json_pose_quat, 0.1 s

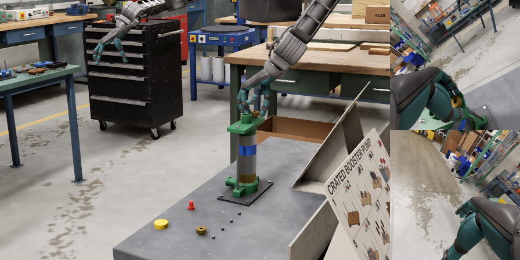R 612 -174 291, 0 0 -100, 100 0 0, 96, tips 15 -12 123, 21 106 124, 4 106 125, -13 107 122. L 248 588 239, 0 0 -100, -80 60 0, 29, tips 15 -25 124, 24 -69 125, 6 -70 126, -10 -40 66. Base. Camera 768 2034 663, -21 -93 -30, -97 23 -2
{"right": {"position": [0.612, -0.174, 0.291], "rotation": [0.000, -0.707, -0.707, 0.000], "gripper": 0.096, "thumb": [0.015, -0.012, 0.123], "index": [0.021, 0.106, 0.124], "middle": [0.004, 0.106, 0.125], "ring": [-0.013, 0.107, 0.122]}, "left": {"position": [0.248, 0.588, 0.239], "rotation": [0.003, -0.448, 0.894, 0.001], "gripper": 0.029, "thumb": [0.015, -0.025, 0.124], "index": [0.024, -0.069, 0.125], "middle": [0.006, -0.070, 0.126], "ring": [-0.010, -0.040, 0.066]}, "base": [0.000, 0.000, 0.000]}

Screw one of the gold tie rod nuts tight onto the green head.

{"left": {"gripper": 0.027, "thumb": [0.015, -0.027, 0.124], "index": [0.024, -0.067, 0.125], "middle": [0.006, -0.067, 0.125], "ring": [-0.010, -0.041, 0.065]}}
